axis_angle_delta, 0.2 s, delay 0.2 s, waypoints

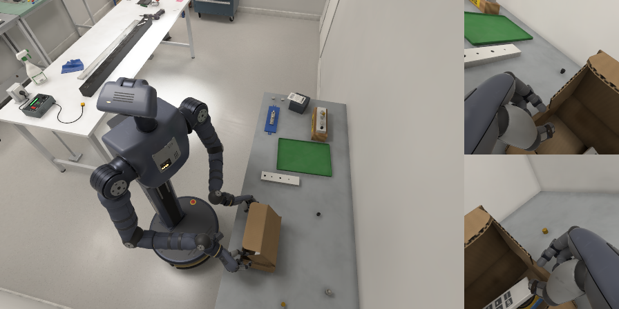R 587 -59 957, 51 70 -50, 81 -59 0, 11, tips 15 29 124, 16 64 125, 6 44 66, -10 43 59, -22 40 54. L 497 146 957, 86 -9 -50, -10 -99 0, 9, tips 16 -31 124, 15 -65 125, 6 -44 67, -10 -40 59, -21 -39 54. Base. Camera 689 -328 2126, -35 48 -81, 80 60 1

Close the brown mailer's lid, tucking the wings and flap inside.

right position: 0.1 0.0 0.0; rotation: 0.33 -0.10 -0.94 0.4; gripper: 0.9; thumb: 0.0 0.1 0.0; index: -0.1 -0.1 0.1; middle: 0.0 0.0 0.4; ring: 0.0 -0.2 0.5; little: 0.1 -0.1 0.4
left position: 0.0 0.1 0.0; rotation: -0.34 -0.67 0.66 0.2; gripper: 1.0; thumb: -0.1 0.0 0.0; index: 0.0 -0.1 0.0; middle: 0.0 0.0 0.4; ring: 0.0 -0.1 0.5; little: 0.0 0.0 0.2
base: 0.0 0.0 0.0
